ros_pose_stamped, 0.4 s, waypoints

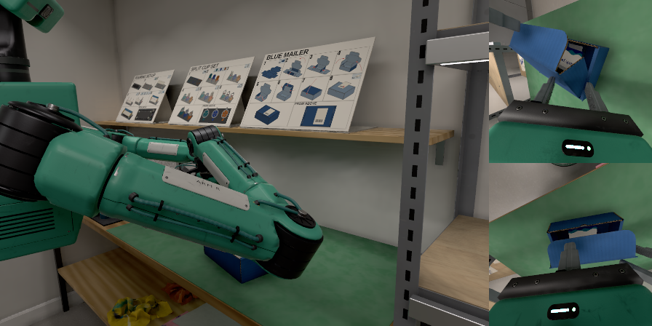R 478 -48 172, 18 -1 -98, 0 100 -1, 0. L 560 97 139, 1 -65 -76, 1 76 -65, 60. Base. Camera 73 -781 473, 54 82 -19, 83 -55 -3
right_pose: {position: {x: 0.4779, y: -0.0484, z: 0.1722}, orientation: {x: 0.000, y: 0.996, z: -0.005, w: 0.091}}
right_gripper: {position: 0.0000}
left_pose: {position: {x: 0.5602, y: 0.0974, z: 0.1388}, orientation: {x: 0.001, y: 0.938, z: -0.346, w: 0.006}}
left_gripper: {position: 0.0601}
base: {forward: 0.0000, left: 0.0000, turn_left: 0.000}

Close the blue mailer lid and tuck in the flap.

right_pose: {position: {x: 0.4782, y: -0.0342, z: 0.1660}, orientation: {x: 0.000, y: 0.997, z: -0.002, w: 0.073}}
left_pose: {position: {x: 0.5594, y: 0.0966, z: 0.1391}, orientation: {x: 0.002, y: 0.939, z: -0.345, w: 0.006}}
left_gripper: {position: 0.0599}
